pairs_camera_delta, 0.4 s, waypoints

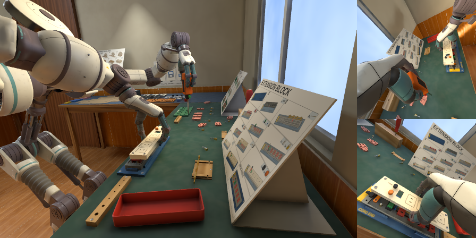R -99 70 702, 4 96 28, 98 2 -22, 52, tips 22 22 153, 30 94 154, 6 94 154. L 42 -186 942, 6 96 28, -36 -25 90, 36, tips 22 -29 153, 30 -85 154, 6 -86 154. Base. Camera 329, -6 -96 -28

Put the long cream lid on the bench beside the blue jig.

R: position x=+55 y=+24 z=-18 rotation rx=+0.1 ry=+0.0 rz=+0.1 grip=-14 thumb thumb_x=+2 thumb_y=+30 thumb_z=-7 index index_x=+0 index_y=-20 index_z=-4 middle middle_x=+0 middle_y=-12 middle_z=-3 | L: position x=+0 y=-1 z=+0 grip=-15 thumb thumb_x=+3 thumb_y=-31 thumb_z=-9 index index_x=-1 index_y=+19 index_z=-5 middle middle_x=+1 middle_y=+11 middle_z=-4 | base forward=+0 left=+0 turn_left=+0.0
